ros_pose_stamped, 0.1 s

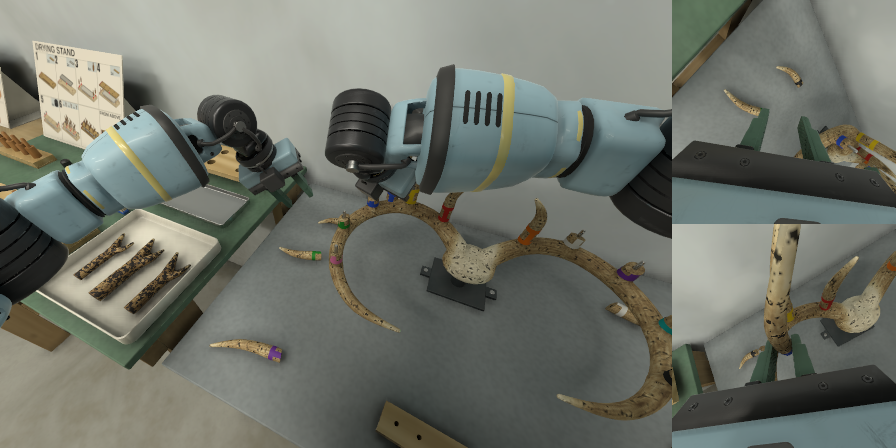R 596 -108 227, 50 -39 -77, -67 -74 -5, 21. L 648 82 164, 19 -42 -89, 15 -88 45, 41. Base. Head 0 46. Camera 200 0 538, 70 0 -72, 0 -100 0
right_pose: {position: {x: 0.5956, y: -0.1079, z: 0.2270}, orientation: {x: 0.877, y: -0.344, z: 0.322, w: 0.099}}
right_gripper: {position: 0.0213}
left_pose: {position: {x: 0.6483, y: 0.0817, z: 0.1637}, orientation: {x: 0.967, y: 0.097, z: 0.077, w: 0.223}}
left_gripper: {position: 0.0414}
base: {forward: 0.0000, left: 0.0000, turn_left: 0.000}
head: {pan: -0.002, tilt: 0.798}

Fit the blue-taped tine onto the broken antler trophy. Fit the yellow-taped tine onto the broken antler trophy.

right_pose: {position: {x: 0.6112, y: -0.0827, z: 0.2296}, orientation: {x: 0.878, y: -0.315, z: 0.342, w: 0.116}}
right_gripper: {position: 0.0013}
left_pose: {position: {x: 0.6599, y: 0.1089, z: 0.1457}, orientation: {x: 0.960, y: 0.151, z: 0.038, w: 0.231}}
base: {forward: 0.0002, left: -0.0001, turn_left: 0.000}
